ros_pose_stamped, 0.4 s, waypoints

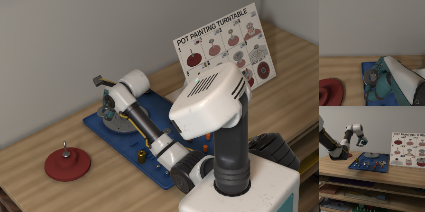R 687 -313 859, 24 28 -93, 76 -64 0, 32, tips 17 15 110, 15 80 109, 6 45 63, -10 43 57, -22 42 51. Base. Camera -288 613 1930, 49 -61 -62, -78 -63 0
pose: {position: {x: 0.6874, y: -0.3134, z: 0.8587}, orientation: {x: -0.890, y: -0.414, z: -0.172, w: 0.078}}
gripper: {position: 0.0323}
thumb: {thumb_x: 0.0174, thumb_y: 0.0152, thumb_z: 0.1100}
index: {index_x: 0.0154, index_y: 0.0803, index_z: 0.1086}
middle: {middle_x: 0.0062, middle_y: 0.0446, middle_z: 0.0634}
ring: {ring_x: -0.0105, ring_y: 0.0429, ring_z: 0.0569}
little: {little_x: -0.0220, little_y: 0.0419, little_z: 0.0513}
base: {forward: 0.0000, left: 0.0000, turn_left: 0.000}

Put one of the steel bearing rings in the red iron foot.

pose: {position: {x: 0.6964, y: -0.2089, z: 0.8591}, orientation: {x: -0.867, y: -0.462, z: -0.166, w: 0.089}}
gripper: {position: 0.0176}
thumb: {thumb_x: 0.0173, thumb_y: 0.0410, thumb_z: 0.0997}
index: {index_x: 0.0201, index_y: 0.0548, index_z: 0.0982}
middle: {middle_x: 0.0061, middle_y: 0.0446, middle_z: 0.0640}
ring: {ring_x: -0.0102, ring_y: 0.0426, ring_z: 0.0571}
little: {little_x: -0.0214, little_y: 0.0410, little_z: 0.0520}
base: {forward: 0.0001, left: 0.0001, turn_left: 0.001}
